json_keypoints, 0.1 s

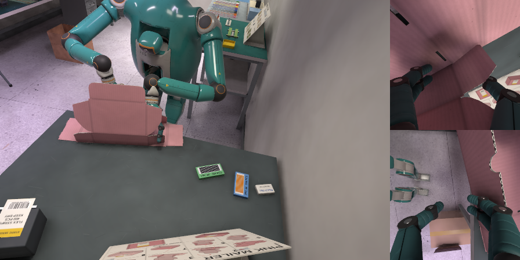R 403 -37 829, 5 27 -96, 98 19 10, 44, tips 0 -30 146, 12 31 147, -12 31 147. L 507 187 842, 56 23 -80, 7 94 33, 87, tips 0 53 145, 12 -51 147, -12 -51 146. Base. Camera 1112 539 1558, -71 -18 -68, -35 93 12
{"right": {"points": [396.9, -69.0, 944.7, 371.2, -43.1, 826.0, 434.0, -31.1, 832.3], "thumb": [0.0, -30.4, 145.6], "index": [11.5, 31.1, 147.1], "middle": [-11.5, 30.9, 146.7]}, "left": {"points": [440.6, 159.3, 937.5, 511.3, 237.5, 859.0, 503.3, 136.7, 824.2], "thumb": [0.0, 52.9, 145.4], "index": [11.5, -50.8, 146.8], "middle": [-11.5, -51.5, 146.3]}, "base": [0.0, 0.0, 0.000]}

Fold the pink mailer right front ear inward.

{"right": {"points": [396.4, -68.4, 943.9, 370.0, -42.7, 825.2, 433.1, -30.6, 831.3], "thumb": [0.0, -30.5, 145.9], "index": [11.5, 32.5, 146.8], "middle": [-11.5, 29.0, 146.7]}, "left": {"points": [438.8, 158.7, 927.8, 508.7, 240.6, 850.8, 499.0, 136.2, 812.1], "thumb": [0.0, 52.1, 145.8], "index": [11.5, -63.7, 145.8], "middle": [-11.5, -51.7, 146.3]}, "base": [-0.1, -0.1, 0.000]}
